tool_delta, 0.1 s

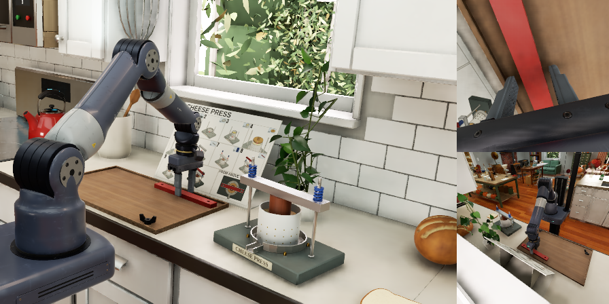R -106 511 1512, 0 100 1, -66 1 -75, 45. Base. Camera 539, 2 24 97, 100 -7 0

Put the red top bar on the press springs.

R500500500500500500460 B500500500
